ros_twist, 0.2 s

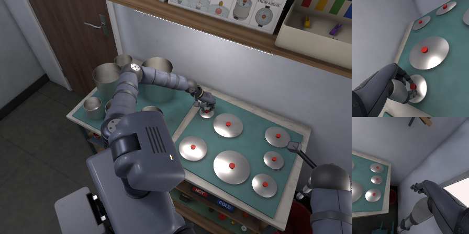R 487 -235 436, 0 0 -100, 100 0 0, 96, tips 15 -12 123, 21 106 124, 4 106 125, -13 107 122, -28 104 102. L 596 382 35, 0 0 -100, -92 40 0, 7, tips 15 -31 125, 16 -62 126, 6 -43 74, -10 -40 66, -22 -38 59. Base. Camera 8 -252 1113, 31 51 -80, 86 -51 1

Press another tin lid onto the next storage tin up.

right_twist: {linear: {x: 0.000, y: 0.000, z: 0.000}, angular: {x: 0.00, y: 0.00, z: 0.00}}
right_gripper: {position: 0.096}
right_thumb: {thumb_x: 0.000, thumb_y: 0.000, thumb_z: 0.000}
right_index: {index_x: 0.000, index_y: 0.000, index_z: 0.000}
right_middle: {middle_x: 0.000, middle_y: 0.000, middle_z: 0.000}
right_ring: {ring_x: 0.000, ring_y: 0.000, ring_z: 0.000}
right_little: {little_x: 0.000, little_y: 0.000, little_z: 0.000}
left_twist: {linear: {x: 0.000, y: 0.000, z: 0.000}, angular: {x: 0.00, y: 0.00, z: 0.00}}
left_gripper: {position: 0.000}
left_thumb: {thumb_x: 0.007, thumb_y: -0.072, thumb_z: -0.024}
left_index: {index_x: 0.012, index_y: 0.061, index_z: -0.024}
left_middle: {middle_x: 0.000, middle_y: 0.000, middle_z: -0.016}
left_ring: {ring_x: 0.000, ring_y: 0.000, ring_z: -0.016}
left_little: {little_x: 0.004, little_y: -0.005, little_z: -0.010}
cmd_vel: {linear: {x: 0.000, y: 0.000}, angular: {z: 0.00}}
